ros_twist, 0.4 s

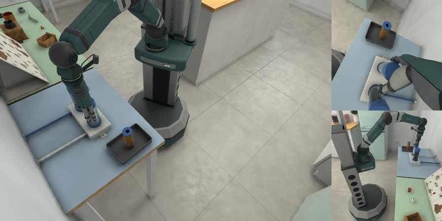R 603 -83 952, -47 -37 -80, 63 49 -60, 95, tips 15 24 125, 24 131 110, 4 137 116. Base. Camera 1016 343 1566, -60 -15 -78, -32 95 6

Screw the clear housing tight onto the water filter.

twist: {linear: {x: 0.023, y: -0.018, z: -0.001}, angular: {x: -0.01, y: 0.00, z: 0.98}}
gripper: {position: 0.094}
thumb: {thumb_x: 0.000, thumb_y: 0.000, thumb_z: 0.000}
index: {index_x: 0.000, index_y: 0.000, index_z: 0.000}
middle: {middle_x: 0.000, middle_y: 0.000, middle_z: 0.000}
cmd_vel: {linear: {x: 0.000, y: 0.000}, angular: {z: 0.000}}
